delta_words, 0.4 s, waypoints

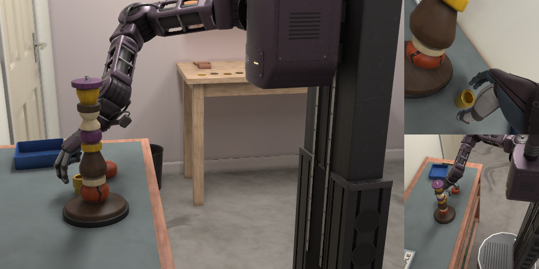R -278 441 1085, 0 100 0, -85 0 -53, 59, tips 13 4 104, 20 75 105, 5 75 105, -8 33 55, -18 32 50. Base. Camera 1359, 0 30 95, 100 0 0

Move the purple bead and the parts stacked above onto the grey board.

R up 38 tipaway 0 open 1t500499500i500501500m500500500l500500500 B501500500
